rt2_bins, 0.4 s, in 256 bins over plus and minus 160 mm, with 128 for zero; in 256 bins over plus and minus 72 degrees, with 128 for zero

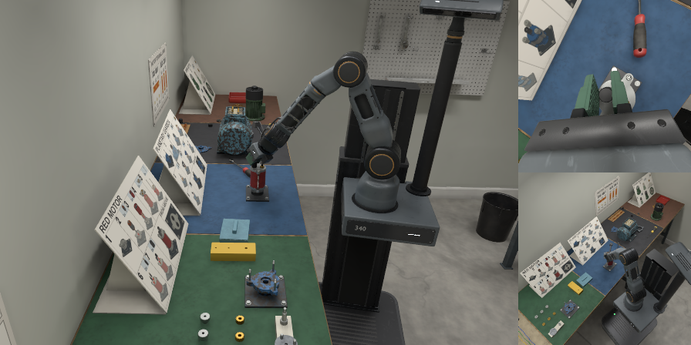R -76 -457 154, -43 -52 -74, -77 64 0, 20. Base. Camera 1385 -215 840, -88 -13 -45, -16 99 4

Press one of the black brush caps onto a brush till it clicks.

0 128 127 133 127 128 128 255 128 128 128
